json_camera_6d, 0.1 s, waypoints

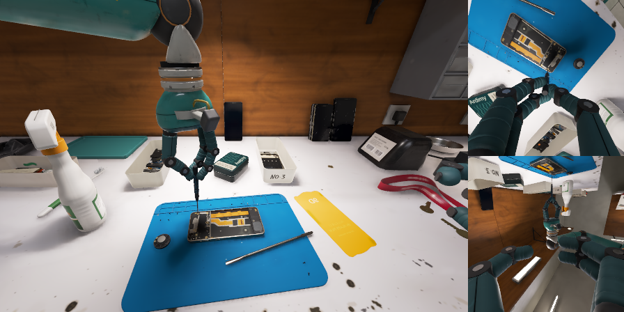R 220 33 180, -87 -23 43, -49 42 -76, 33, tips 0 -26 130, 12 25 131, -12 24 131. L -76 29 329, 0 88 48, -81 28 -51, 0, tips 0 9 145, 12 -7 147, -12 2 144. Base. Head -1 29. Camera 1047, 0 -88 -48
{"right": {"position": [0.220, 0.033, 0.180], "rotation": [0.004, 0.877, 0.481, -0.490, 0.421, -0.763], "gripper": 0.033, "thumb": [0.000, -0.026, 0.130], "index": [0.012, 0.025, 0.131], "middle": [-0.012, 0.024, 0.131]}, "left": {"position": [-0.076, 0.029, 0.329], "rotation": [0.583, 0.395, -0.710, -0.812, 0.279, -0.513], "gripper": 0.000, "thumb": [0.000, 0.009, 0.145], "index": [0.012, -0.007, 0.147], "middle": [-0.012, 0.002, 0.144]}, "base": [0.000, 0.000, 0.000], "head": [-0.010, 0.498]}

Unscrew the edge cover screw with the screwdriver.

{"right": {"position": [0.220, 0.033, 0.180], "rotation": [0.004, 0.877, 0.481, -0.490, 0.421, -0.763], "gripper": 0.034, "thumb": [0.000, -0.026, 0.130], "index": [0.012, 0.025, 0.131], "middle": [-0.012, 0.025, 0.131]}, "left": {"position": [-0.078, 0.029, 0.329], "rotation": [0.795, 0.297, -0.529, -0.606, 0.380, -0.699], "gripper": 0.000, "thumb": [0.000, -0.002, 0.140], "index": [0.012, 0.011, 0.138], "middle": [-0.012, 0.006, 0.142]}, "base": [0.001, 0.001, -0.001], "head": [-0.010, 0.487]}
